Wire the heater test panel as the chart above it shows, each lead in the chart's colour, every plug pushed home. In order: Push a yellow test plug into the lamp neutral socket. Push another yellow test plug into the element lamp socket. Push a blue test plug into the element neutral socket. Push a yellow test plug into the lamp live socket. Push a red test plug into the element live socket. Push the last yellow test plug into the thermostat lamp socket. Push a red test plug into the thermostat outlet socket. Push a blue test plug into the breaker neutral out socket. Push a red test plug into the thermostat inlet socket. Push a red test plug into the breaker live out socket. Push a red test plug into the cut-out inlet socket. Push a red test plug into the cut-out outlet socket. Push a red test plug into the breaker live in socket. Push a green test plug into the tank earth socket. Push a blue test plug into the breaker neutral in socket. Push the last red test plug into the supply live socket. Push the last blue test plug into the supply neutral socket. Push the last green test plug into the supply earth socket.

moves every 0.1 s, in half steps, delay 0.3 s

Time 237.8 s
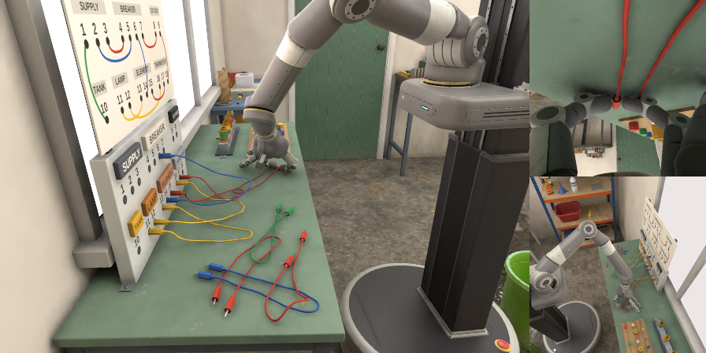C524 R507614527519585549412493547011t500480657i530626656m500514660r470625657e543485445

Rt500506497i500497503m500488493r500497503
Rt500513493i500493506m500478485r500493506
Rt500519490i500490508m500470478
Ri500491508r500492506
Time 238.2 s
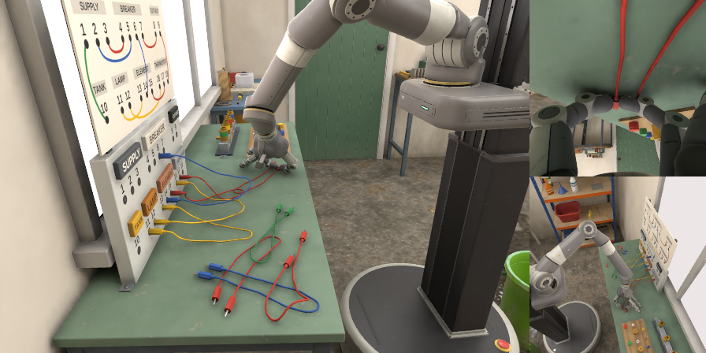C524 R507614527519585549412493547007t500481657i530626656m500512661r470625657e543485445

Rt500520489i500493506r500492506
Ri500493506m500469477r500492506
Rt500520488i500490508r500492505
Rt500520488i500488509r500492505
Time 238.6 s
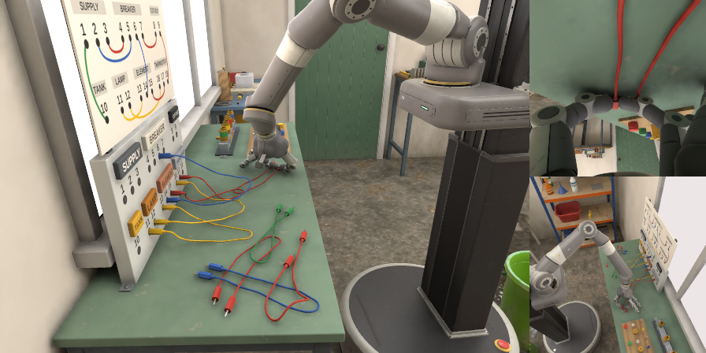C524 R507614527518585549412492546006t500481657i530624658m500511661r470616664e543484444

R504508500500502496500t500521488i500488509m500468476r500492505
R504502500i500488509r500492505
R506496500
R504480500498500492500
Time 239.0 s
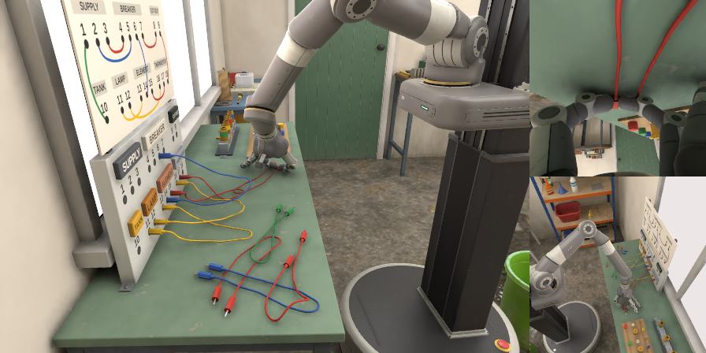C524 R506614527517585550412491546006t500482658i530619662m500511662r470607670e544484444

R498464498498496494500
R482450489498486496500
R469442481500476496500t500517489i500501499m500471479r500498501
R453444470500464496500t500514491i500501500m500476483r500496502
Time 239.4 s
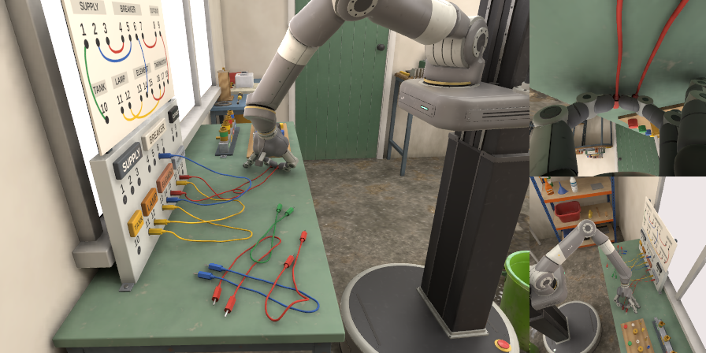C524 R507611527518585550412491547005t500483659i530609669m500511662r470600674e544483444

R443454465500454498500t500511493m500481487
R443464465500446500500i500504498r500498501
R451470470500442500500t500513492m500478485
R459474474500440500500t500515491m500475482r500500499
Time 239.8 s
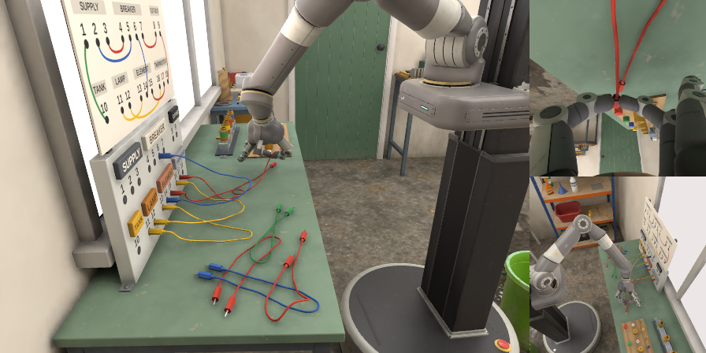C524 R498598522508585552403493525005t500483659i530603673m500511662r470598676e551471442

R465476480500440500500t500517489i500502499m500472479r500501499
R467478483500442500500t500518488m500470477r500500499
R469478485500442500500t500520486m500467474r500498501
R469480485500440500500
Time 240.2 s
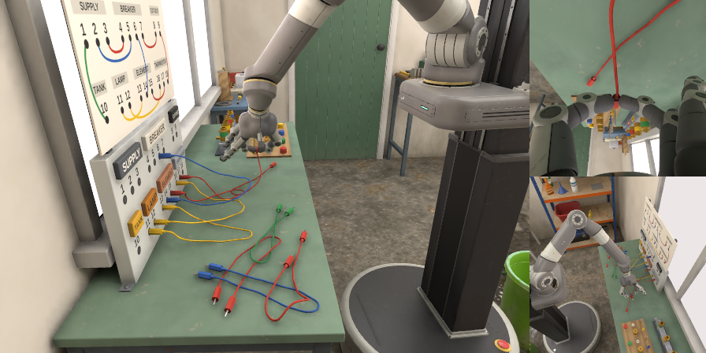C524 R487592515485585550402494481005t500483659i530605672m500511662r470596676e556461445

R469480485498440500500r500498501
R467480485498442500500
R465480482498442502500
R463484482500446500500
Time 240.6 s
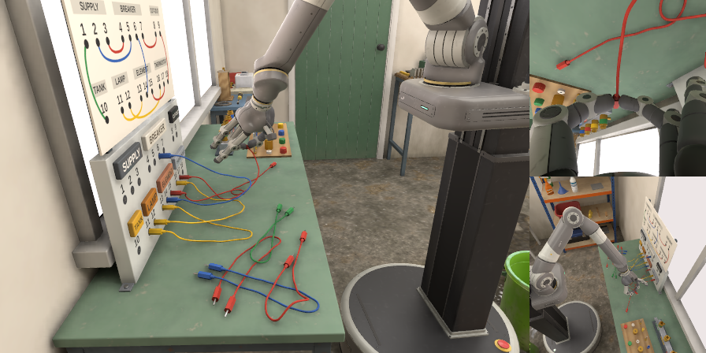C524 R479587511464585539421495439005t500483659i530608671m500511662r470595676e558451456

R463488482500452500500
R463492482498456500500
R463496484498462500500
R463496484498464500500
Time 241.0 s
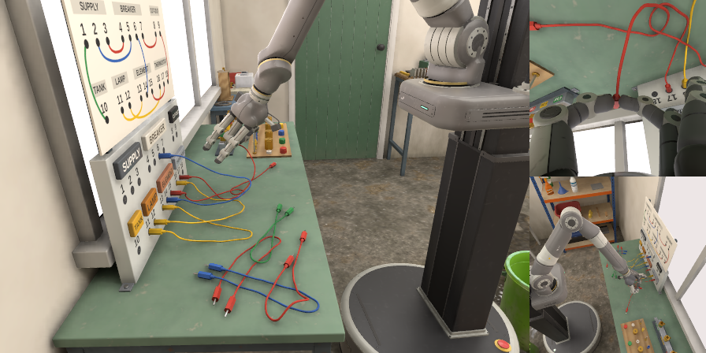C524 R471583507452585521454495412005t500483659i530608670m500511662r470594677e558444475

R461504482498466500500
R457518484498466500500
R455536486498470500500
R458554492498480500500
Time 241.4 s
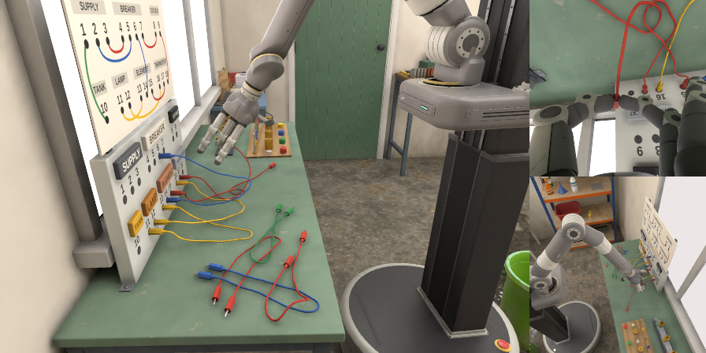C524 R462582503448585505482495402005t500483659i530608670m500511662r470594677e555444495

R462564494498490500500
R466564496
R468556501
R472538501
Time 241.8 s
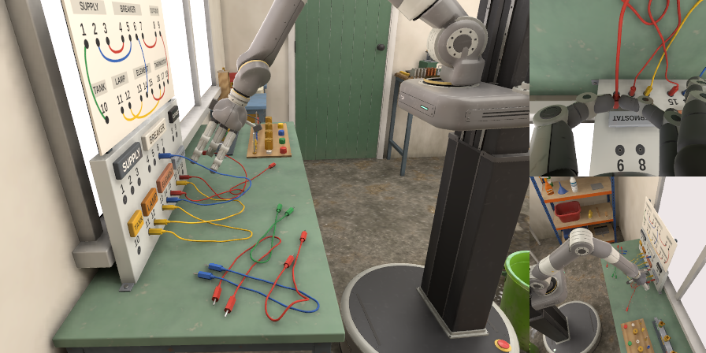C524 R454590500448585496500495400005t500483659i530608670m500511662r470594677e550452506

R476522501
R484510501t500520487m500468475
R490506502t500517489i500499501m500472479r500498501
Rt500514492i500497502m500477484r500495502
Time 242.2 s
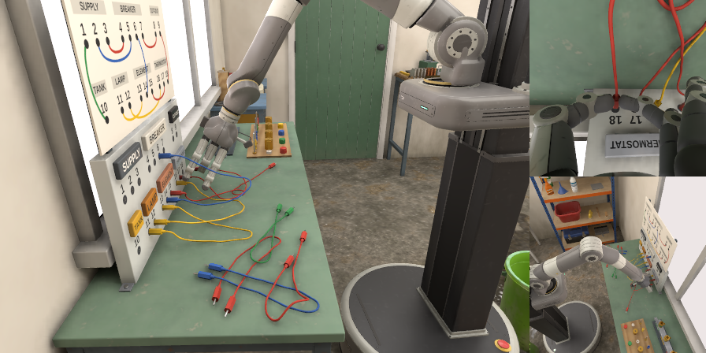C524 R445602500448586494502494400005t500483659i530608670m500511662r470594677e541465508

Rt500510494m500482488
Ri500499500r500499500
Ri500501499r500502499
R498500500500498500500
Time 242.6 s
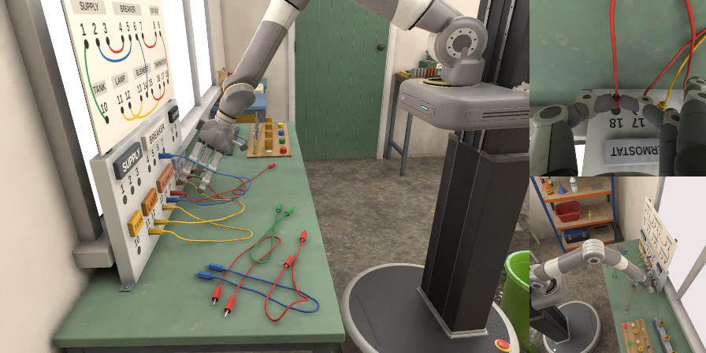C524 R444603500448585494501494400005t500483659i530606672m500511662r470591678e540466509

R496498500502494502500i500505497r500503499
R492496500502492502500
R490496498500494502500
R490500502
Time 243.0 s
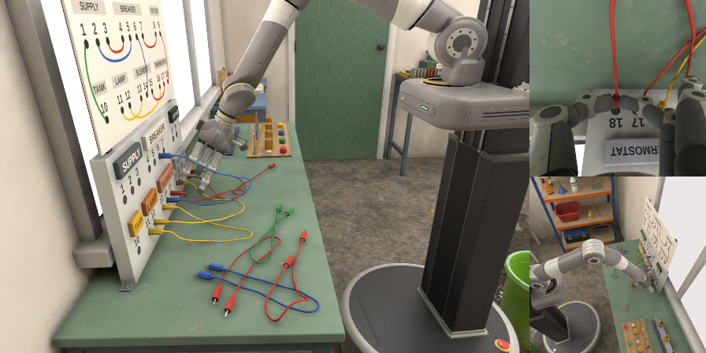C524 R443603500448585494503495400005t500483659i530602674m500511662r470592677e540466510

R492502502
R492500500
R492498500
R492498500
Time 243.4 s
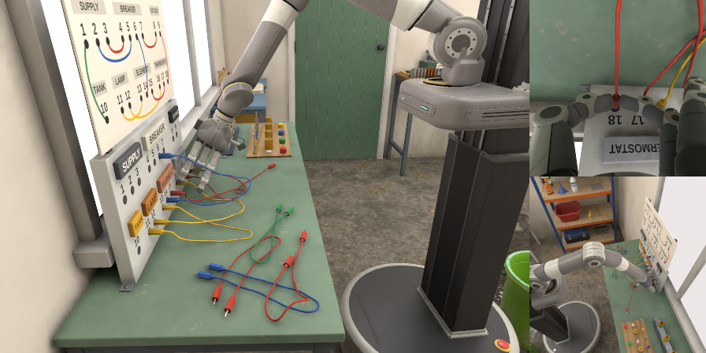C524 R441602500447585493506495400005t500483659i530607671m500511662r470594677e540468512

R490498498t500511493m500481487r500501499
R488498497t500513492m500478485
R486496497t500515491m500475483
R486496499t500517489m500473480
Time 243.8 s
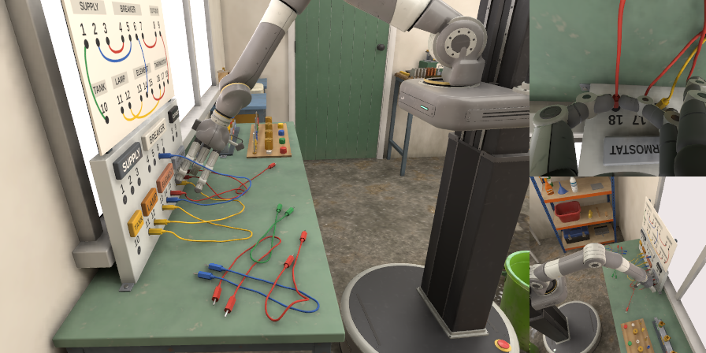C524 R440603500448585493506495400005t500483659i530607671m500511662r470594677e540469513

R484496499t500519488m500470477
R482496497t500520486m500468474
R482496497
hold
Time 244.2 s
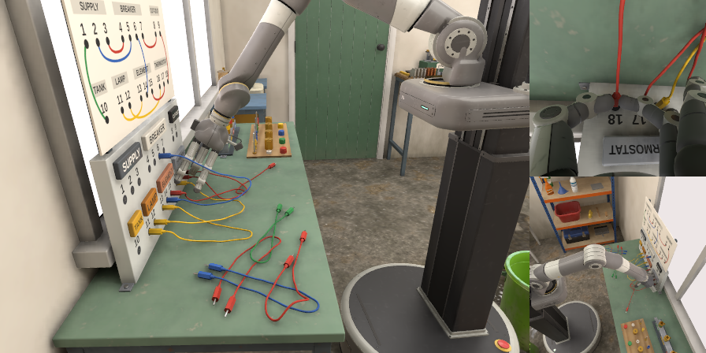C524 R439602500448585492507495400005t500483659i530607671m500511662r470594676e540470515

hold
R492498498500502500500t500516490m500474482
R500498500500500500500t500506497m500490495
Rt500499500m500501500
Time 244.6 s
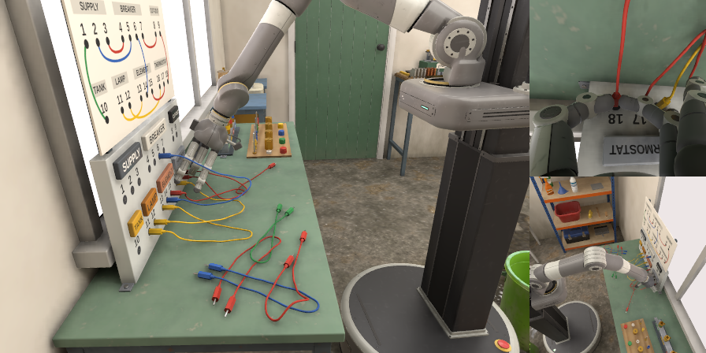C524 R439602500448585491509495401005t500483659i530607671m500511662r470594676e540470516

R502500498500502500500t500498500m500502500
R512504497500494502500t500496500m500504500
R522508497500486502500t500495500m500505500
R522510499502482502500t500495500i500508494m500507499r500514493
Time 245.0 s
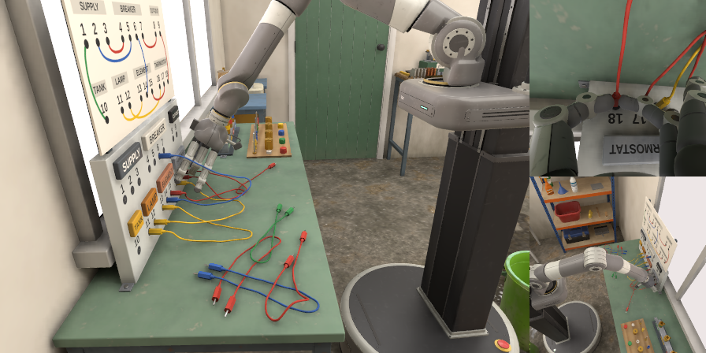C524 R439602500448585491510496401006t500482659i530607671m500511662r470594676e540470517

R518512499502482502500t500500499i500507495m500505498r500520489
R510508496500488502500i500513490m500502498r500517490
Rr500515489
Ri500507494r500512491
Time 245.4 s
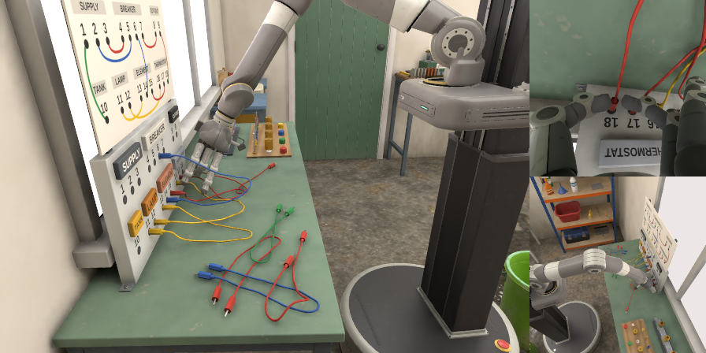C524 R443604499448584486521497402016t500478659i530609669m500517662r470601673e541471522

R500500500t500505500i500508493m500496500r500511492
Rm500495500
Rm500495500
Rt500501499m500497498r500499500
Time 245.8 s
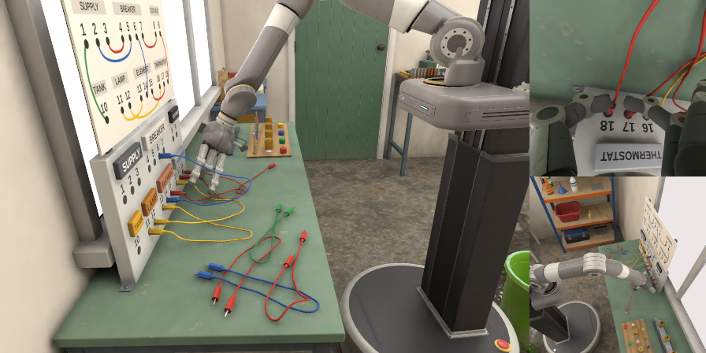C524 R443605499448584484524497403015t500479658i530617663m500518660r470621660e542471524

Rt500506496i500500499m500489494r500497503
Rt500511493i500496504m500483489r500493506
Rt500511494i500492506m500484491r500492506
Rt500499502i500505496m500506504r500502498
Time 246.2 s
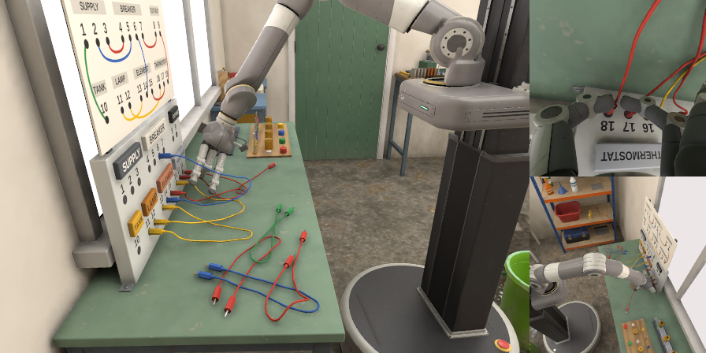C524 R443605499448584484524497403006t500483658i530622659m500513659r470624658e542471524

Ri500508493m500507505r500505496
R494498500t500498503i500508493m500508505r500506495
R486498499t500500501m500499502r500506494
R486500501m500495500r500504496
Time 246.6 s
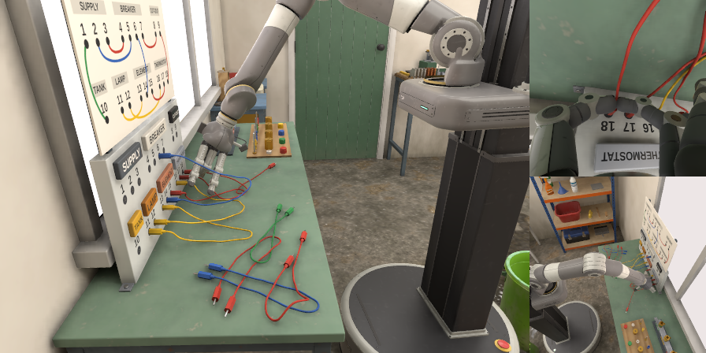C524 R443605499448584484524497403000t500486657i530619662m500509658r470617664e542471524

R484498499m500493499
R478496499m500493499
R474496499t500502499m500494496r500500501
R470494499500500502500t500509495i500500499m500483489r500495505
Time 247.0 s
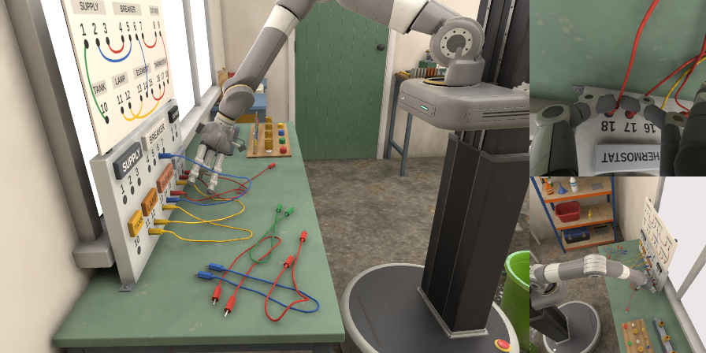C524 R442605499448584484524497403002t500486657i530621660m500511661r470624658e541473526

R466494496t500516490i500496503m500473480r500493506
Rt500518489i500493505m500471478r500491508
Rt500516491i500494504m500472480r500491507
Ri500496503m500472481r500492506
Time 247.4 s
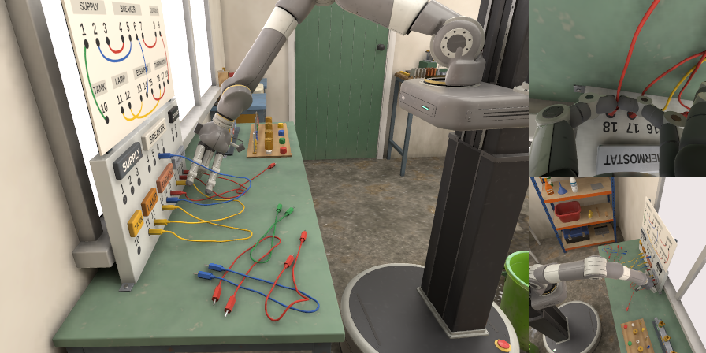C524 R440605500449584485523497403000t500487656i530619662m500509659r470623659e541475527

Rr500492506
Ri500503498m500473481r500494504
R480492493t500509495i500505496m500482488r500500499
R482492493t500497500i500505496m500499497r500508494
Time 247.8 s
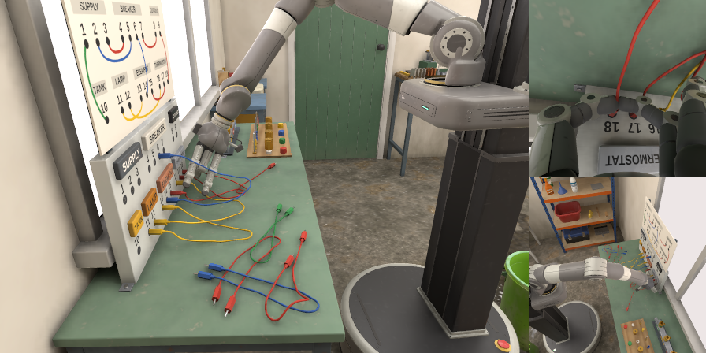C524 R440605500448584484523496403000t500489655i530607671m500508658r470612667e541475527

R490492494t500489503i500512491m500512502r500515488
R500492496t500487503i500513490m500514502r500514489
R512486497t500486504m500515503
R522482501t500488504i500505496m500512502
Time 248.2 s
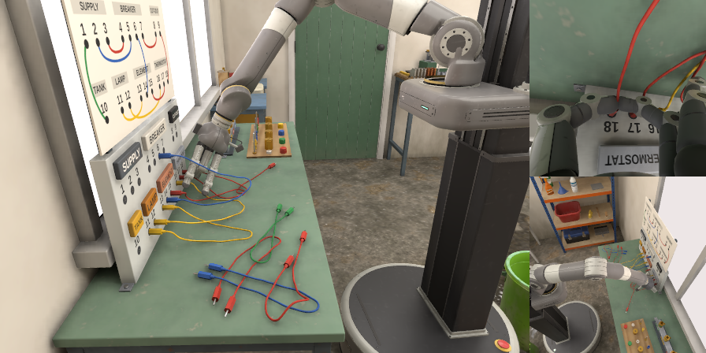C524 R440605500448584484524496403000t500488655i530608670m500509657r470613666e541475527

R528474507t500495502i500505496m500503501
R530460511t500501500i500505496m500498500
R529444515i500505496
R531434517500502500500
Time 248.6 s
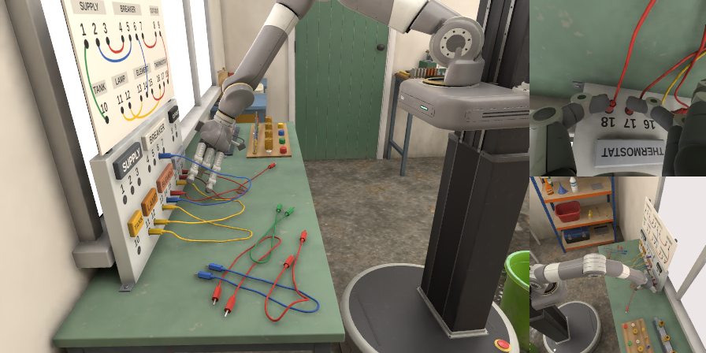C524 R443602499448584484524497403027t500474659i530619662m500525660r470624657e543469525

R540434512500508498500i500502498
R552440502500514498500i500502498
R559452489500518498500
R561464481500520498500i500503497
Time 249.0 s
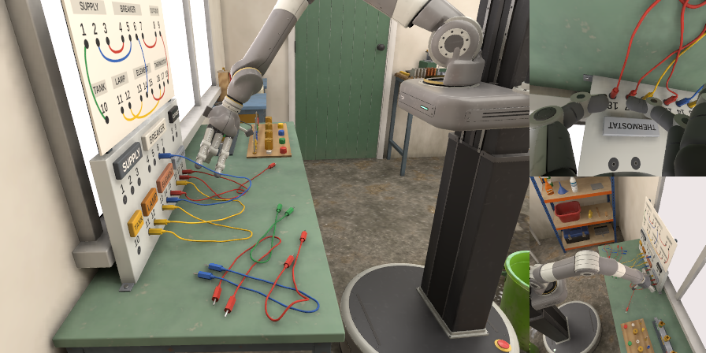C524 R450589503447584485522497403023t500476658i530623659m500522660r470624657e553456527

R561470479500522500500
R557472480500522500500
R553476480500520498500
R551482480500520498500
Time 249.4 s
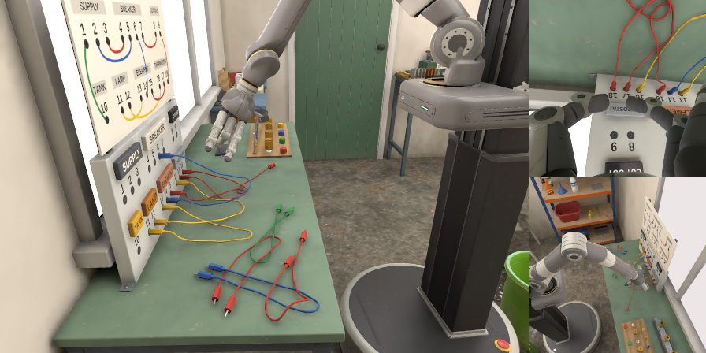C524 R463580500446584492508496400022t500476658i530622659m500522660r470624657e561441506

R549482480500520500500
R545482478502518500500
R543486480502518498500
R539488480500518498500
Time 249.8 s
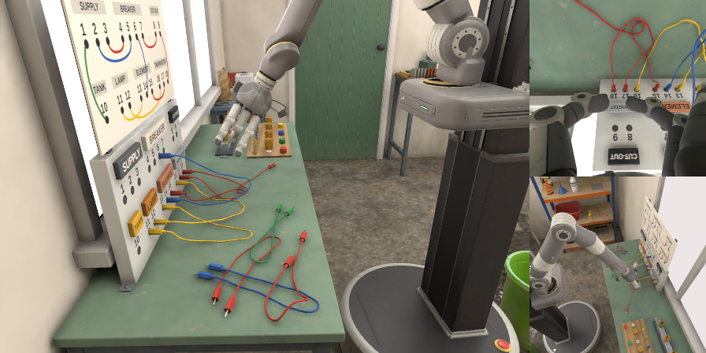C524 R475574496445584500492495400022t500476658i530622659m500522660r470624657e569434488

R537488480500518500500
R537488478500516500500
R533492473500516498500
R527498471502518498500
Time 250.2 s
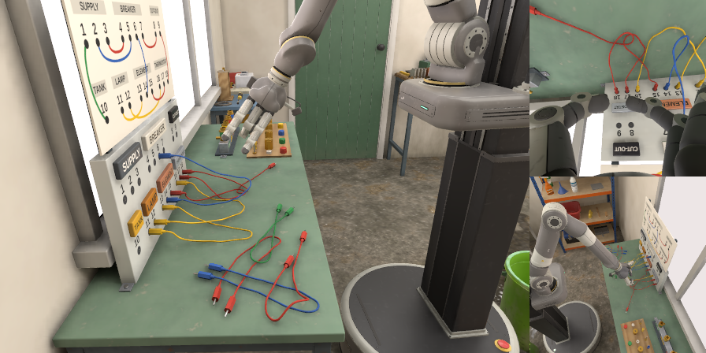C524 R485571492446584508479495402022t500476658i530622659m500522660r470624657e577431474

R525500467502520500500
R524498465500520500500
R523500467500518500500
R522506457500522500500
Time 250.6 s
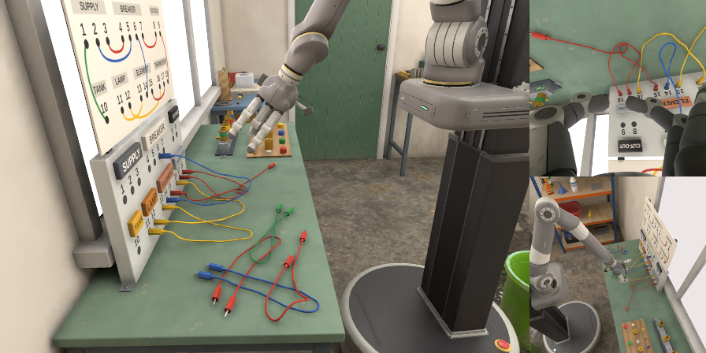C524 R492570486448584515466495406022t500476658i530622659m500522660r470624657e584431459

R521512439500528500500
R519514429502530500500e540544408
R522518421502534500500
R522524405500544500500
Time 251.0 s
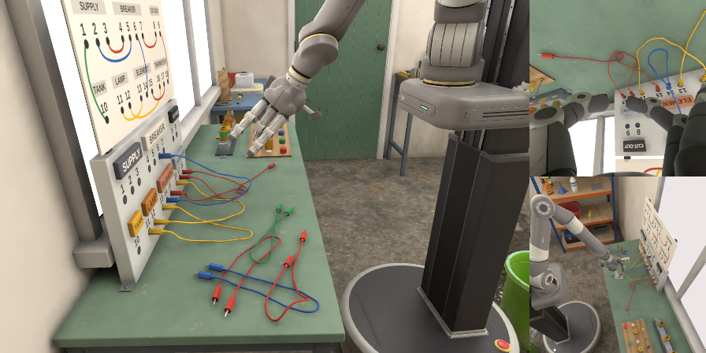C524 R497570477451584522450494413022t500476658i530622659m500522660r470624657e592436443

R525530389500550500500
R527534387500552500500
R529536397498554500500
R528540407498556500500
